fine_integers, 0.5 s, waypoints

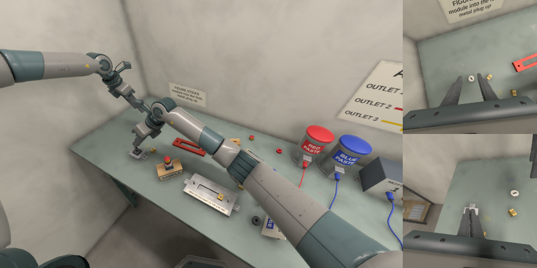R 554 368 924, -1 63 -78, 91 -31 -27, 4. L 736 423 987, 31 -18 -93, -50 -87 0, 46. Base. Head 8 44. Camera 137 17 1436, 71 10 -70, 14 -99 0
55407,36815,92442,-21161,-13740,-4707,391,73590,42324,98717,28979,-7740,5330,4589,0,0,0,1412,7691

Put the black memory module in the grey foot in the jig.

55382,36885,91654,-21164,-13600,-4763,1,73571,42234,98677,29051,-7777,5278,4589,-3,3,4,1435,7678
